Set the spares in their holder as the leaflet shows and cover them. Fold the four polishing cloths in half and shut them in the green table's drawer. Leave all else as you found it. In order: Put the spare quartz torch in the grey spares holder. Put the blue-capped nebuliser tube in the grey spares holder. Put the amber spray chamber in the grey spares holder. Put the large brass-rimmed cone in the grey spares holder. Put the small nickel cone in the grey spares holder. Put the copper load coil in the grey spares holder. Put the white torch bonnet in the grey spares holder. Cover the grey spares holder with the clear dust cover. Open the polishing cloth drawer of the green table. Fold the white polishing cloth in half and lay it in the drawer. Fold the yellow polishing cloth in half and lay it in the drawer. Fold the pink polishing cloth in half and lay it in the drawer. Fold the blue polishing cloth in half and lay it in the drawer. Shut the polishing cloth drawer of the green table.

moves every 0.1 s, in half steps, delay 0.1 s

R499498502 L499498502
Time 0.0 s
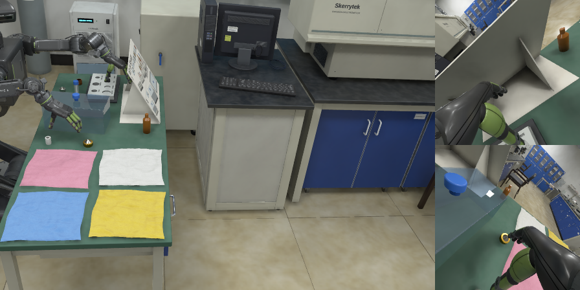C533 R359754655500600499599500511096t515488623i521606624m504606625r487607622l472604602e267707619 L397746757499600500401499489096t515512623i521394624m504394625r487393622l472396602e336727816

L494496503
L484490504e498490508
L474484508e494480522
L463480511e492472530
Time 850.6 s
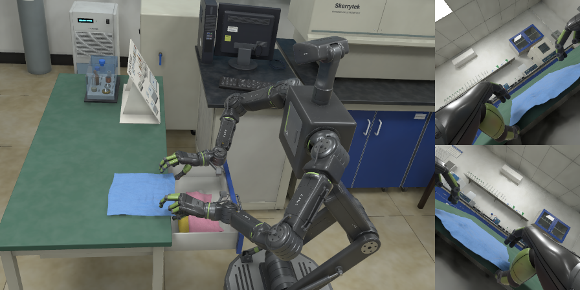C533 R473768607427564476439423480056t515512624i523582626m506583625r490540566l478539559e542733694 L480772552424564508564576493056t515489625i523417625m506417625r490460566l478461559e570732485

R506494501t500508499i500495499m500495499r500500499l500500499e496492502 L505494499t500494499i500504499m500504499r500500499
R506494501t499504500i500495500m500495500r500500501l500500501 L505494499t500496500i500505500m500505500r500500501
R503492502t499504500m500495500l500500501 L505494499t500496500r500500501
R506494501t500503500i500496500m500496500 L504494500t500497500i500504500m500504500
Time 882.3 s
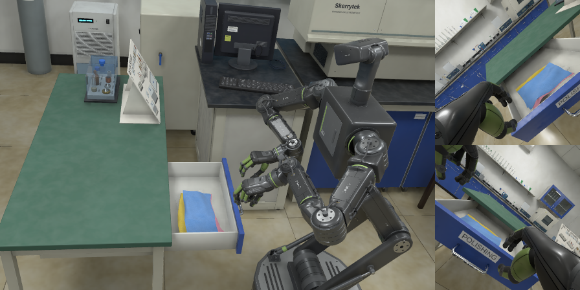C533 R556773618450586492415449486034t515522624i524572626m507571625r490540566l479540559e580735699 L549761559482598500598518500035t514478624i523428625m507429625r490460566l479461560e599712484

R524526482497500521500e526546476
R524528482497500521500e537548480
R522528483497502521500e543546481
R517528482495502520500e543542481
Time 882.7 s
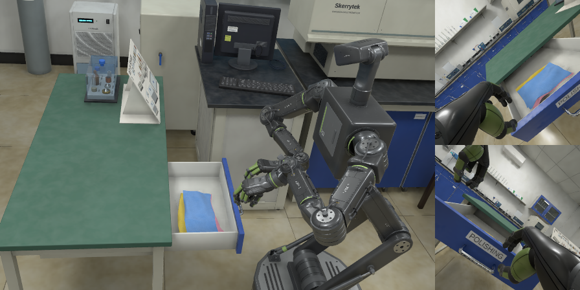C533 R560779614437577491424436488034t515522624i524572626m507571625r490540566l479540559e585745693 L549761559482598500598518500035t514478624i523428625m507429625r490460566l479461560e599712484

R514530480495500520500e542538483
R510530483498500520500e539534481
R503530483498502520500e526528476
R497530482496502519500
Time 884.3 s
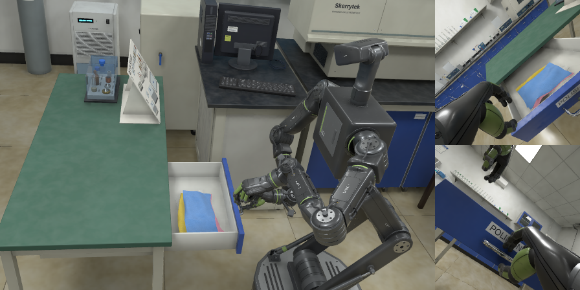C533 R550799605416553489448415493032t515523624i524571626m507571625r490540566l479540559e596759678 L549761558482598500598518500035t514478624i523428625m507429625r490460566l479461560e599712484

hold
hold
Rt500504500i500494500m500495500
hold
Rt500504500i500494500m500495500
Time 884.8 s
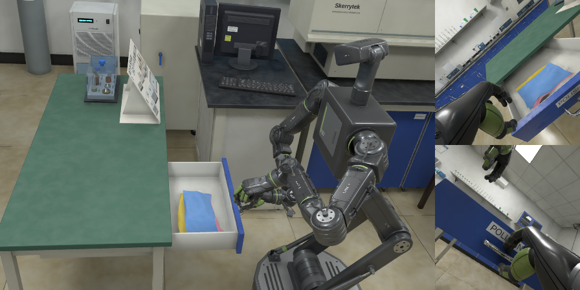C533 R550799604416553489447415493028t515525624i524568626m507568625r490540566l479540559e596759678 L549761558482598500598518500035t514478624i523428625m507429625r490460566l479461560e599712484

Rt500504500i500494500m500495500
Rt500504500i500494500m500495500
Rt500504500i500493499m500495500
Rt500504500i500493499m500495500
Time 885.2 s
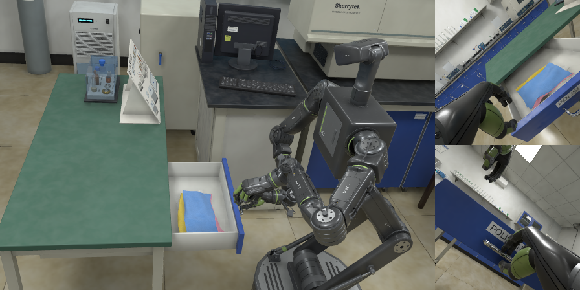C533 R550799604416553489447415493016t515530624i524560626m507562625r490540566l479540559e596759678 L549761558482598500598518500035t514478624i523428625m507429625r490460566l479461560e599712484

Rt500504500i500494500m500495500
Rt500504500i499500500m500495500
Rt500504500i499501499m500497500
Rt500504500m500500499
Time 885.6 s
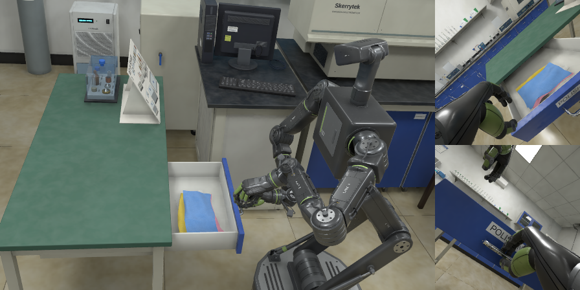C533 R550799604416553489448415493008t515534624i524557626m507557626r490540566l479540559e596759678 L549761558482598500598518500035t514478624i523428625m507429625r490460566l479461560e599712484

Rt500501500i500498500m499497499
Rt501509497i499493498m499492497r500500499l500500499
Rt502518493i498488496m499488495r500500497l500500497
Rt502523490i497486495m499486493
Ri498487495r500500497l501500498
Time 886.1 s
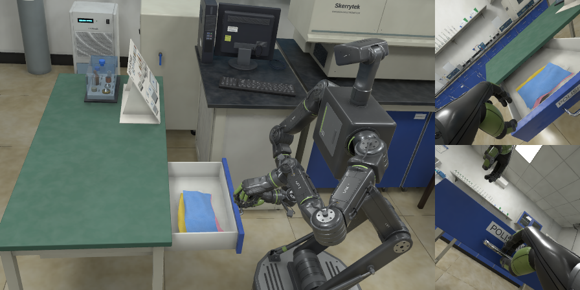C533 R549799604416553489447415493004t515537624i523556625m506556626r490540564l479540557e596759678 L549761558482598500598518500035t514478624i523428625m507429625r490460566l479461560e599712484

R503498502t502523490i498487495m499486493r500500497l501501498
Rl501501498
Rr500500497l500500498
Rl500500498
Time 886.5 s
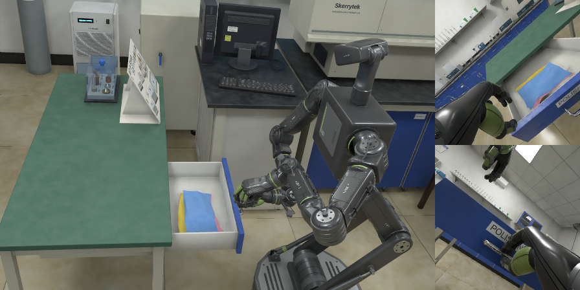C533 R549799605416553489447415493003t515538624i524556625m508555626r490540561l479540555e596759678 L549761558482598500598518500035t514478624i523428625m507429625r490460566l479461560e599712484

Rr500501497l500500498
hold
Rl500501498
R502498501r499501499
R497498501
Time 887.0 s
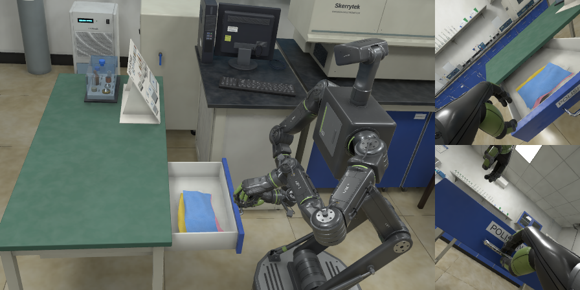C533 R549799605416553489447415493003t515538624i524556625m508555626r490541557l479541552e596759678 L549761558482598500598518500035t514478624i523428625m507429625r490460566l479461560e599712484

R489498498
R482496499r500501499
R478492499
R471490497t503521491i498492497r500501499
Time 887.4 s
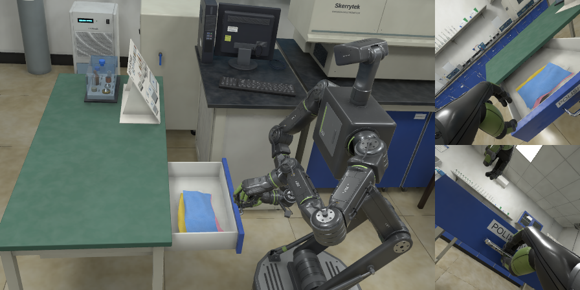C533 R547800604416554489447416493000t515540623i523549623m506547622r490542556l478541551e595759678 L549761558482598500598518500035t514478624i523428625m507429625r490460566l479461560e599712484

R465490496
R461490496t503522491
R500498500500500500500
hold
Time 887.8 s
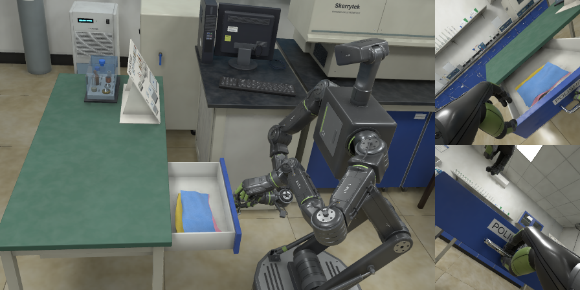C533 R542801604416553489447415493000t515540623i522548623m506547622r490543556l478541551e594758677 L549760559482598500598518500035t514478624i523428625m507429625r490460566l479461560e599712484

Rm499494497
Rt502521491i498492496
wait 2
R500496500
R496496500
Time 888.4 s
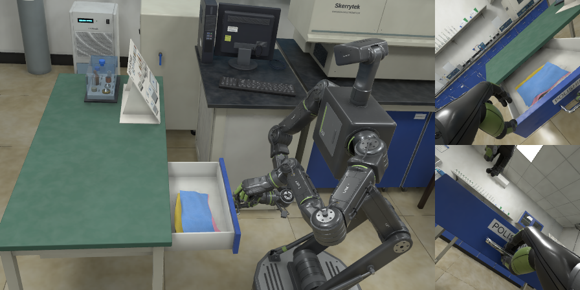C533 R543801604416553489447415493000t515541623i522549624m506547623r490543556l478541551e595759677 L549761558482598500598518500035t514478624i523428625m507429625r490460566l479461560e599712484

R488496500
R482496499
R476496498
R469494498
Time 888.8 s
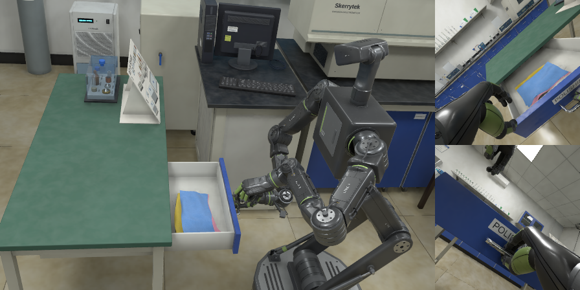C533 R542801603416554489447416492000t515541623i522549624m506547623r490543556l478541551e594759677 L549761559482598500598518500035t514478624i523428625m507429625r490460566l479461560e599712484

R464492498m499494497
R462494498t503522490i499492497
R460494497e479490492
R460494497
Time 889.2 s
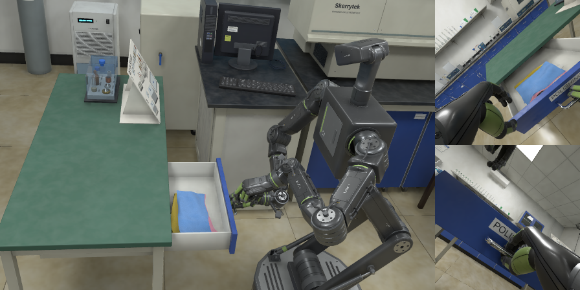C533 R537801603416553489447415492000t515541623i522548623m506546622r490543556l478541551e592758676 L549761559482598500598518500035t514478624i523428625m507429625r490460566l479461560e599712484

R460494497499502497500m499494497
R462494498t503523490
R463494497
R462494498
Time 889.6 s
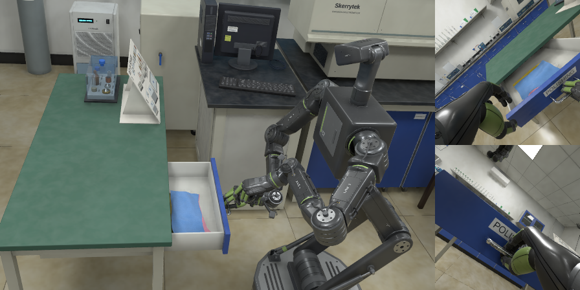C533 R530801602417554489446416493000t515540623i522548623m506545622r490543556l478541551e589757674 L549761559482598500598518500035t514478624i523428625m507429625r490460566l479461560e599712484

R462494498
R462494498
R462494498
R460494497
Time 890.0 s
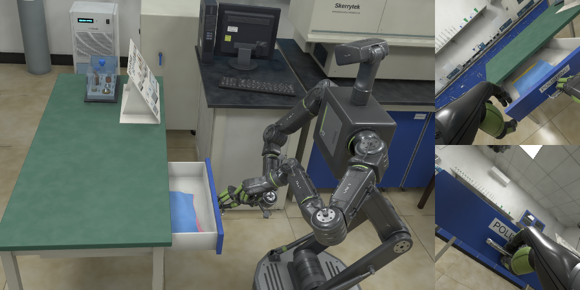C533 R524801601417554489446416493000t515540623i522548623m506545622r490543556l478541551e587756672 L549761558482598500598518500035t514478624i523428625m507429625r490460566l479461560e599712484

R460494497
R462494498
R462494498e480488491
R462494498499500497500
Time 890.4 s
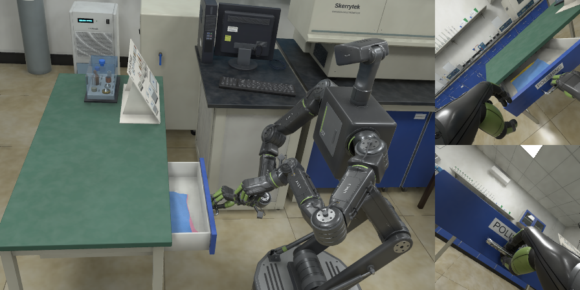C533 R519801600417554489447416493000t515540623i522547623m506545622r490543556l478541551e585755670 L549761559482598500598518500035t514478624i523428625m507429625r490460566l479461560e599712484

R462494498
R463494497
R462494498
R462494498
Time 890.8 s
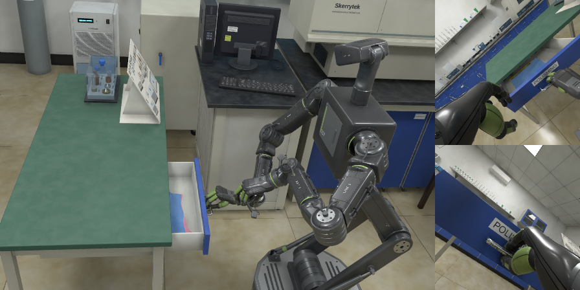C533 R512801599417555489446416493000t515540623i522548623m506545622r490543556l478541551e583754668 L549761559482598500598518500035t514478624i523428625m507429625r490460566l479461560e599712484

R462494498
R462494498501502498500
R462494498
R462494498
